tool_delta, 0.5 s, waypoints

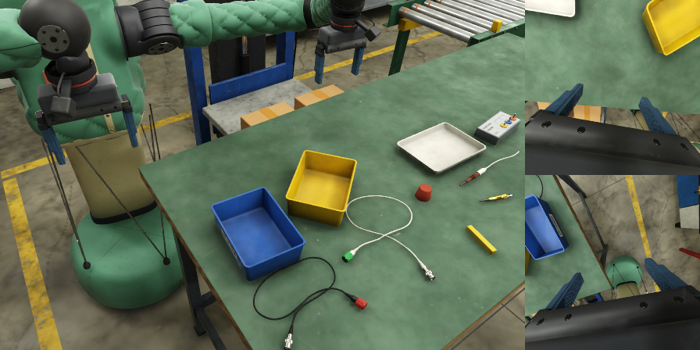R -284 420 538, 0 100 0, -92 0 -40, 110. L 192 479 921, 0 100 0, -90 0 -43, 100. Camera 680, 0 67 74, 100 0 0

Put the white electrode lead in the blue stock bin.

R501500501500500500500 L600522523500501464484
